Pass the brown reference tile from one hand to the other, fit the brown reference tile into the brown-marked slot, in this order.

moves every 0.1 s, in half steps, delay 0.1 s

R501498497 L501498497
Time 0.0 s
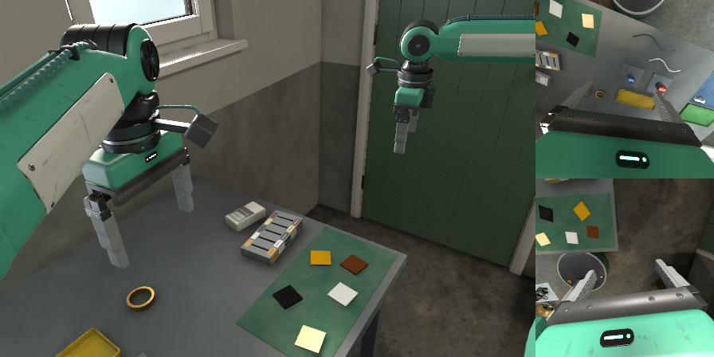C531 R573600449500600500548500588110e658544411 L461577347500600499452499412110e458537255

R501502497 L501502497
R501514497e497518503 L501514497e501518504
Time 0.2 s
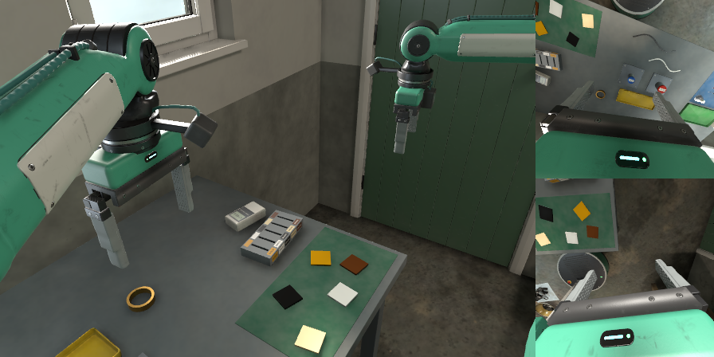C531 R573600449500600500548500588110e658545411 L461578347500600499452499412110e458537255

R501528496e497534503 L501530496e501534504
R501542496e497546503 L501544496e499546503
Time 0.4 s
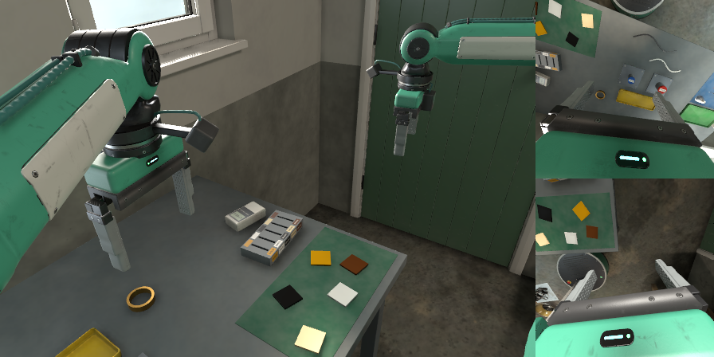C531 R573604449500600499548500588110e658548411 L461581347500600499452499412110e458540255

R501552497e497548505 L501552497e497550503
R501548497e497548505 L501548497e497548503
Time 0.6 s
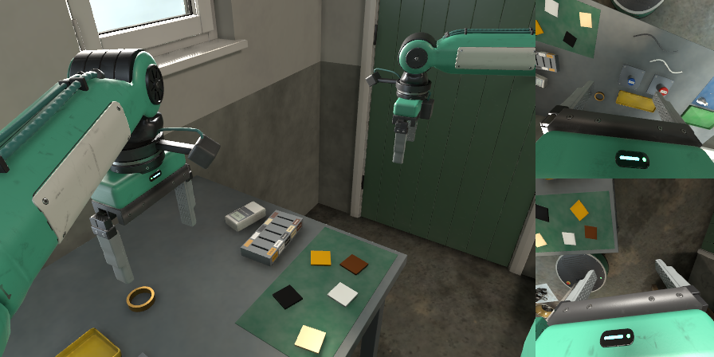C531 R573609449500600500548500588110e658553411 L461587347500600499452499412110e458545255

R501540497e497544503 L501540497e499544504
R501538497e497542503 L501538497e501542504
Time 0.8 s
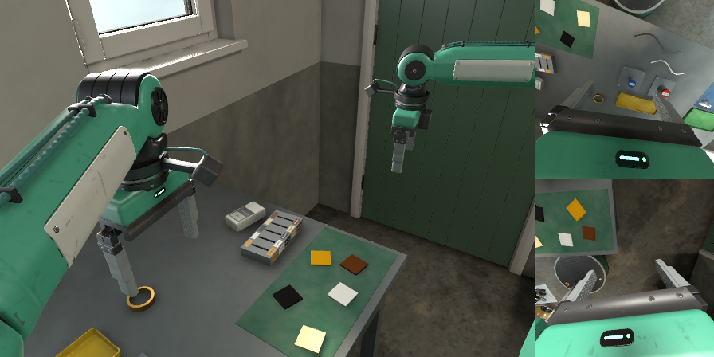C531 R573614449500600499548500588110e658557411 L461591347500600499452499412110e457550255

R501538497e497544503 L501540497e501544504
R501538497e497544503 L501540497e501544504
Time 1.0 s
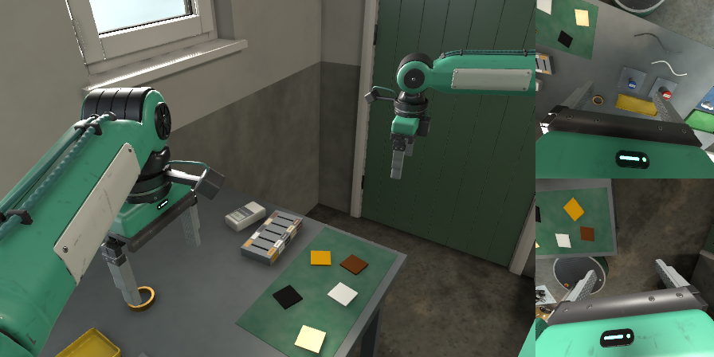C531 R573618449500600500548500588110e658561411 L461596347500600499452499412110e458554255

R501540497e497546503 L501540497e501544504
R501540496e497546503 L501540496e501544504
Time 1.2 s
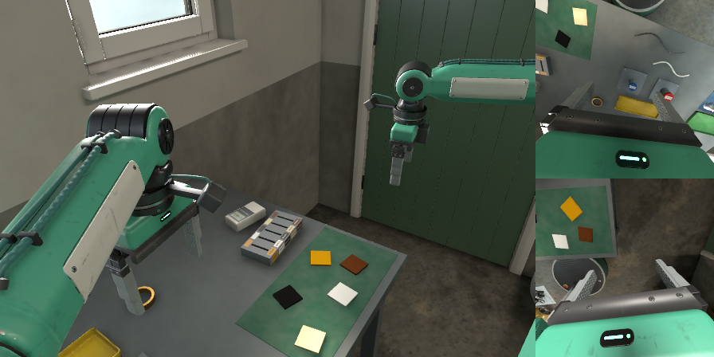C531 R573623449500600499548500588110e658566411 L461600347500600499452499412110e458559255

R501532496e497544503 L501532496e503542503
R501518497e496530501 L501518497e504530505
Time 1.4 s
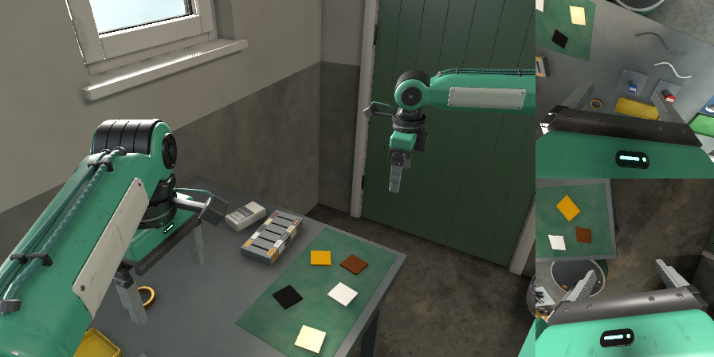C531 R573627449500600499548500588110e658571411 L461604347500600499452499412110e458563255

L501504497
hold
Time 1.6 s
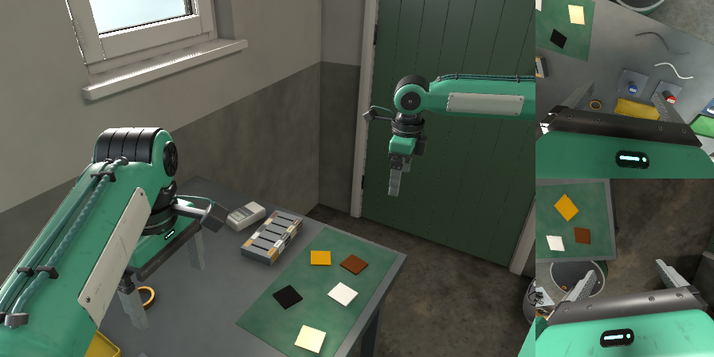C531 R573628449500600499548500588110e658572411 L461605347500600499452499412110e458565255

hold
hold
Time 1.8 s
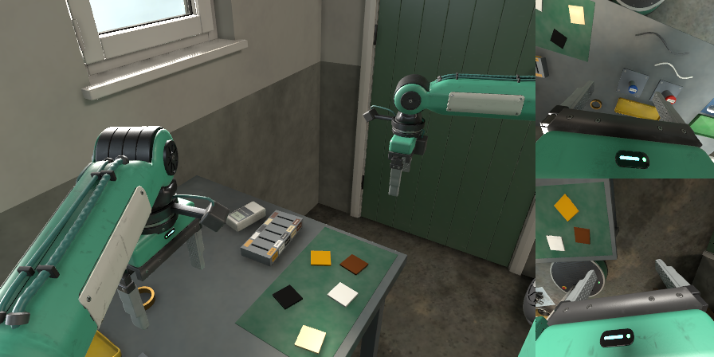C531 R573628449500600500548500588110e658572411 L461605347500600499452499412110e458565255

hold
R497498497499500503494 L511504507501496497497
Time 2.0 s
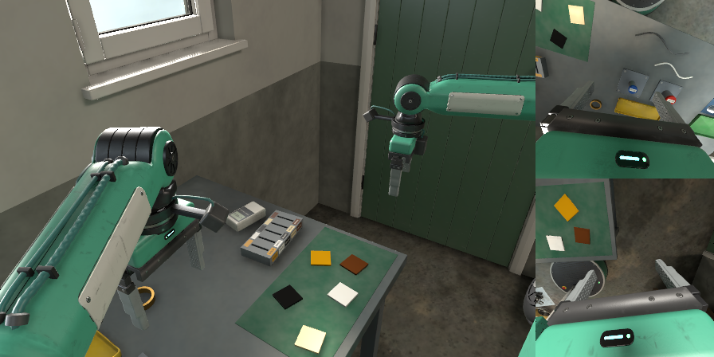C531 R573628449500600499548500588110e658572411 L461605347500600499452499412110e458565255

R494496494496502506489 L525510519502492493494
R489496491492504509500 L544520536502484487500
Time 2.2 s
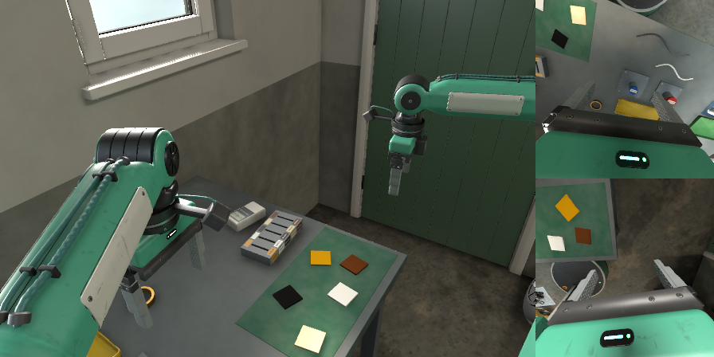C531 R572627449499600498549502587099e658573411 L464606349502600499454500411104e458565257

R485496488489506512494 L558528548502478480500
R478494484484506516500 L568534558503474476500e507526552
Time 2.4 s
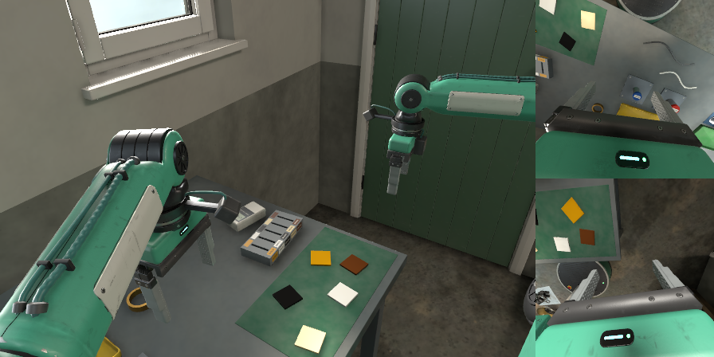C531 R571627448494600494550508586093e659574411 L469609354509600500461504408104e459568261

R473492482481508519494 L573534560504474475494e509524552
R470490479478510522500 L576534563504472475500e511528551
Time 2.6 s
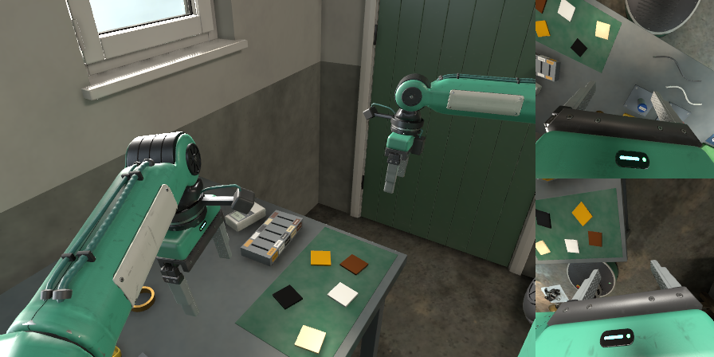C531 R568627446488598488552517584087e659576412 L477613361517598503471508405098e460570266

R468490479477510525495 L576532563504472475497e511534551
R468488479477510527500 L575532566504472475500e511536551
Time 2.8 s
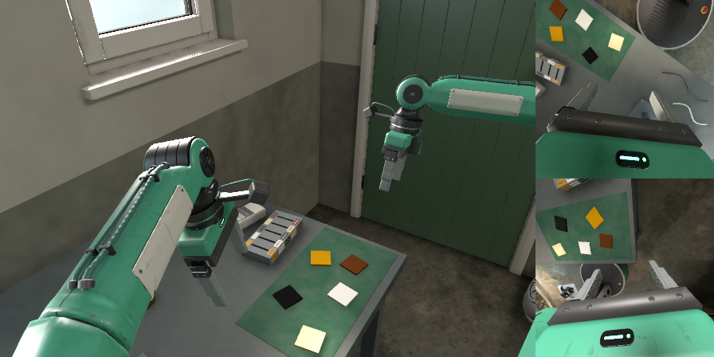C531 R564626444478596480553529580082e660580413 L485616368525597506482511402095e461573272

R465490478477510527494 L573532566504472475497e512536549
R465488478477512525500 L575534566504472475500e514536548
